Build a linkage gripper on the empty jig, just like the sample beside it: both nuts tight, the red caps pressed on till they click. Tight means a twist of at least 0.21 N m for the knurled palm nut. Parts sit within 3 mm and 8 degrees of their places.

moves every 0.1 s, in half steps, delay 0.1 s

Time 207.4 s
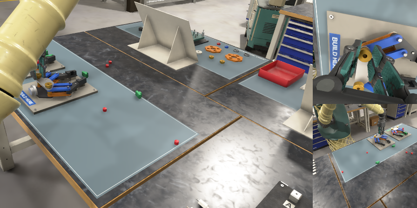C533 R382639514500600500591500542025e450516439

R496500499500610498500e431452489
R496498499502612498500
R496498499502612498500e423454486
R496498499500610500500
R498498500500610500500
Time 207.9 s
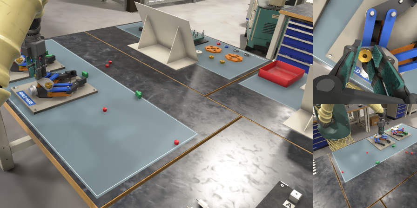C533 R382639514500600500588500453025e435507437

R498498500500612498500e410466484
R498498500502612498500
R498498500502610498500e408474484
R498498500502610498500
R498498500502610498500
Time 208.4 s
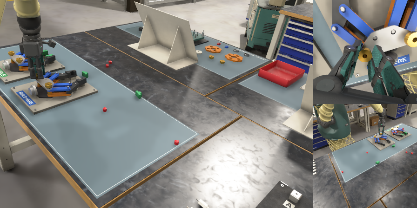C533 R382639514499600500493500400025e408498432

R498496500502586498500e427490489
R498496500500542498500
hold
hold
R498496500502498500510
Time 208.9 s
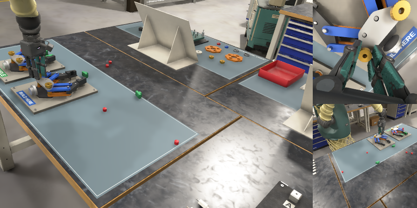C533 R382639514500600500456500410025e399496431

R498496500500488500508
R500498500500450500500
R502502500500412500500
R502502500498396500500e587514512
R500500500498394500500
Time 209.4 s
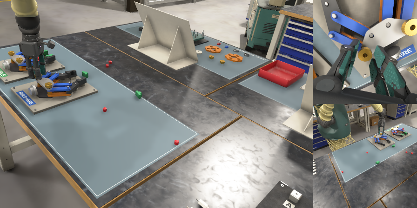C533 R382639514501600500511500401033e411498433

R498500500498394502500
R498500500498394502500e587528514
R500500500500392500500e587534514
R500500500500392500500
R498500498500394500500
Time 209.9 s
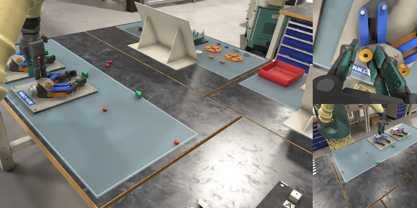C533 R382639514500600500591500459033e434506437

R498500500500394500500e573544513
R498502500498394500500
R500502500498394500500
R500500500498394500500e561548513
R498500498500392500500
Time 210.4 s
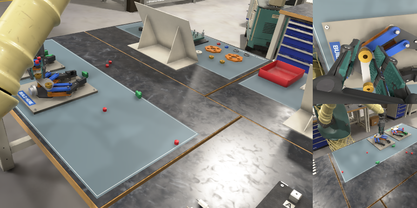C533 R382639514501600500588500548033e449516439

R500502500500394502500e552550510
R500502500498394500500
R498500500498392500500e540548510
R498500498500392500500
R500500500500394500500e536546508
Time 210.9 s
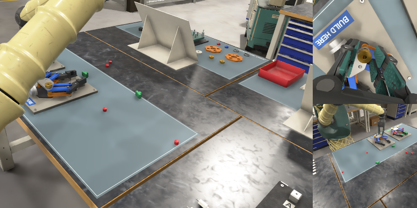C533 R382639514500600500494500600033e464531442

R500500500500394500500
R500502500498394500500e528542508
R498500498498396500500
R498500498500398502500e521538505
R498500500500398502500
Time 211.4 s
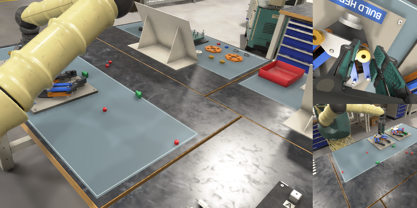C533 R381638514500600500413500548033e471542444

R500502500500398500500e517536505
R498500500500400500467
R498500500500428500500e511524504
R500500500500468500500
R500500500500522500500
